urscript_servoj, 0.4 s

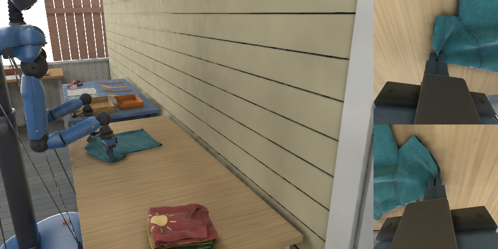R joints 4 -12 123 1 -107 -14, 369 -231 25, 7 1 -100, 19 -98 0, 2. L joints -1 -17 128 1 -107 -16, 333 206 26, 6 -2 -100, -29 -96 0, 4. Torso joints 667. Base. Camera 141 -1859 753, 36 88 -33, 92 -39 -3
servoj([0.0643, -0.2009, 2.1403, 0.0172, -1.8707, -0.2458]) # right
rq_move(249) # right
servoj([-0.0182, -0.3027, 2.2269, 0.0223, -1.8588, -0.2716]) # left
rq_move(244) # left
set_torso([0.667])
set_base([0.000, 0.000, 0.0000])

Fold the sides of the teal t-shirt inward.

servoj([0.0646, -0.1984, 2.1387, 0.0175, -1.8712, -0.2458]) # right
rq_move(184) # right
servoj([-0.0195, -0.3035, 2.2271, 0.0218, -1.8578, -0.2664]) # left
rq_move(251) # left
